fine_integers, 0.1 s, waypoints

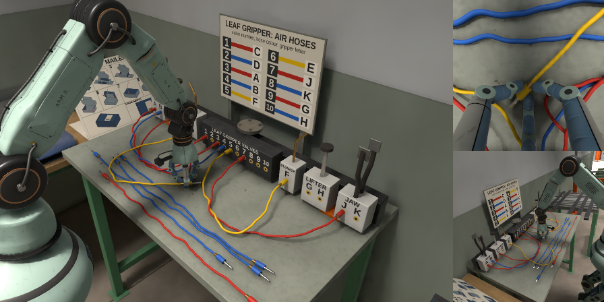R 440 6 14, -1 -1 -100, 55 84 -2, 17, tips 0 -17 146, 14 8 145, -14 8 145. Base. Camera -135 -771 752, 59 60 -54, 71 -70 0
44030,621,1364,-8907,-30024,206,1662,0,-1726,14576,1359,834,14485,-1352,802,14511,0,0,0

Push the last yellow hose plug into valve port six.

44127,745,1248,-8793,-29627,1579,1813,0,-1883,14694,1094,657,14680,-1652,902,14711,0,46,0
